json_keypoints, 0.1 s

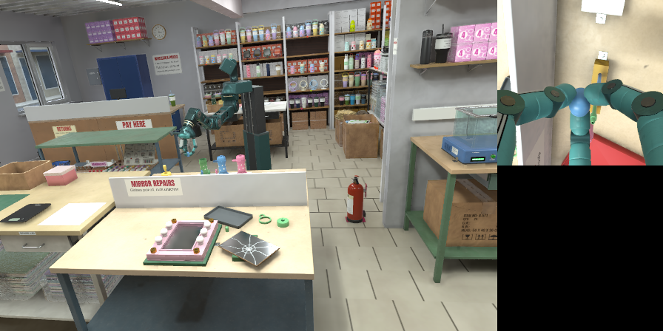R 627 413 290, 15 9 -98, -89 -42 -18, 10, tips 0 -13 151, 11 6 151, -12 7 151. Base. Camera 1221 2102 827, -48 -81 -35, -84 54 -9
{"arm": {"points": [608.8, 402.3, 408.1, 640.6, 419.2, 292.6, 613.8, 406.7, 287.3], "thumb": [0.0, -12.8, 150.6], "index": [11.2, 6.4, 150.6], "middle": [-12.4, 7.2, 150.7]}, "base": [0.0, 0.0, 0.000]}

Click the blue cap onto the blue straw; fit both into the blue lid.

{"arm": {"points": [608.9, 401.0, 408.6, 652.2, 423.4, 295.5, 602.7, 400.2, 285.6], "thumb": [-2.0, 14.2, 132.6], "index": [-29.9, -9.6, 112.6], "middle": [29.5, -14.8, 106.3]}, "base": [10.0, 0.1, 0.016]}
